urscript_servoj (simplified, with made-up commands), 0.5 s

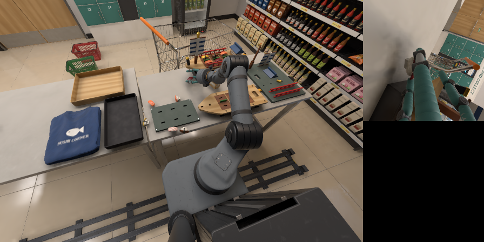R joints 60 -43 65 82 104 43 55, 782 -164 45, 78 33 -53, -10 90 42, 70. Torso joints 724. Base. Camera 5 148 727, 50 -16 -85, -30 -95 0
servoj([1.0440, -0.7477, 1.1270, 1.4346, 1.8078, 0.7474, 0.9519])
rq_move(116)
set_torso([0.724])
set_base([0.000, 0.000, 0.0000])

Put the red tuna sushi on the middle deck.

servoj([1.0131, -0.7560, 1.0591, 1.4717, 1.8217, 0.7097, 0.9955])
rq_move(124)
set_base([0.000, 0.000, 0.0002])
